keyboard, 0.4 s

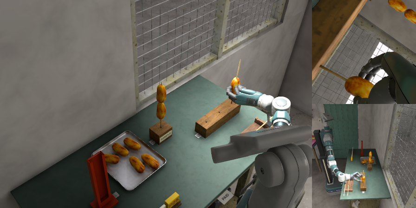R 354 929 1134, -23 11 97, -97 0 -23, 34, tips 13 22 125, 23 70 125, 6 72 125, -10 43 56, -22 42 51. Base. Camera 1930, 0 67 74, 100 0 0

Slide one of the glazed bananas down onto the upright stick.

> z13 thumb 0 -7 0 index 0 6 0 middle 0 7 0 ring 1 0 3 little 0 0 3
